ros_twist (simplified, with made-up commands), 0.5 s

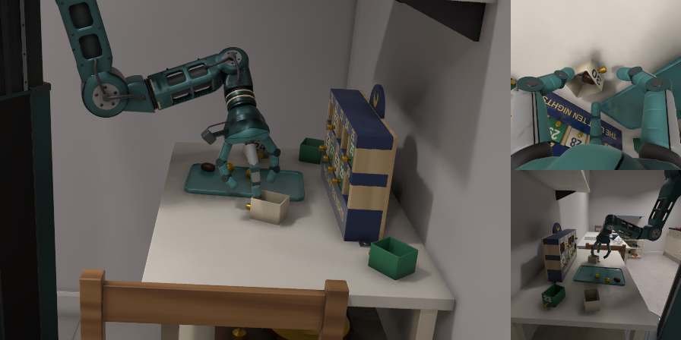R 418 187 69, 22 3 -97, -59 80 -11, 74, tips 0 -45 153, 39 22 153, -39 23 152. Base. Camera 1025 -971 583, -43 83 -35, 87 48 7

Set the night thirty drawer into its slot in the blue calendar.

twist: {linear: {x: 0.002, y: -0.001, z: -0.050}, angular: {x: 0.00, y: 0.00, z: 0.00}}
gripper: {position: 0.074}
thumb: {thumb_x: 0.000, thumb_y: 0.000, thumb_z: 0.000}
index: {index_x: 0.000, index_y: 0.000, index_z: 0.000}
middle: {middle_x: 0.000, middle_y: 0.000, middle_z: 0.000}
cmd_vel: {linear: {x: 0.000, y: 0.000}, angular: {z: 0.000}}
